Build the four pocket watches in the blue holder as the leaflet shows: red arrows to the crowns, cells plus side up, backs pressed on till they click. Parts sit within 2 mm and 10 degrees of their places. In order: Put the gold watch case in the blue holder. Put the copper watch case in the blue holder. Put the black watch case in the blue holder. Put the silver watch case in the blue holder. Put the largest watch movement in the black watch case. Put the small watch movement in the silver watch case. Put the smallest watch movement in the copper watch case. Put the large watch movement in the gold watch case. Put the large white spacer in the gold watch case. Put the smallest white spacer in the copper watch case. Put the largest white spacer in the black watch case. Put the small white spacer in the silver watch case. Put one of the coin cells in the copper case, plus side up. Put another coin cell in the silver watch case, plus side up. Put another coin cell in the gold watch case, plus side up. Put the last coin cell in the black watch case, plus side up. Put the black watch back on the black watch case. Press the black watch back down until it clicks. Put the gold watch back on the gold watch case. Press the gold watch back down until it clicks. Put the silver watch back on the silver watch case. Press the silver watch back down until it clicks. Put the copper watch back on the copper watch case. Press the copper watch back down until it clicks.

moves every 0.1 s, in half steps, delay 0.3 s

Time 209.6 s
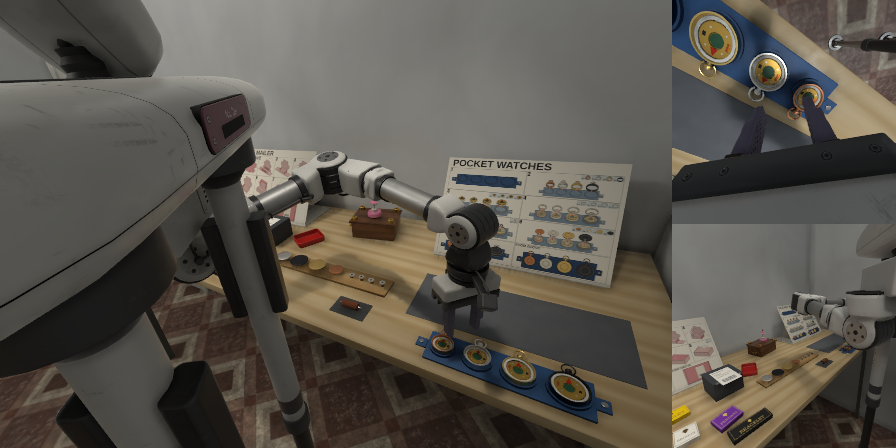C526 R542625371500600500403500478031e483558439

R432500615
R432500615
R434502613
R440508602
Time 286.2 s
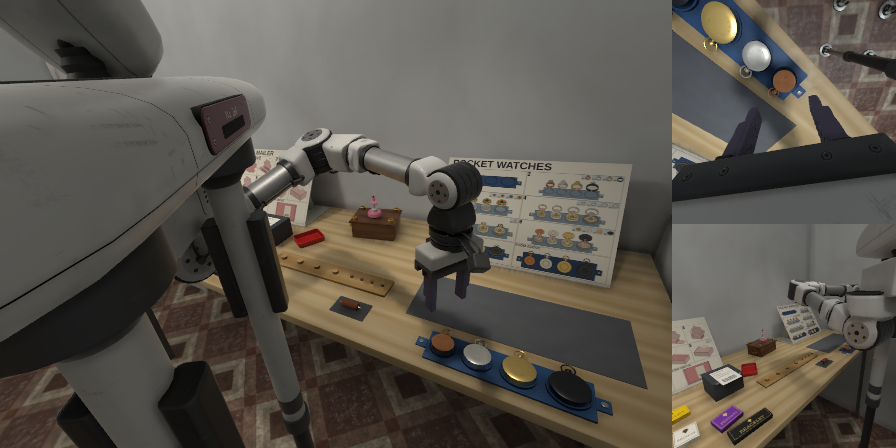C526 R536606365500600500408500461060e481546436

done
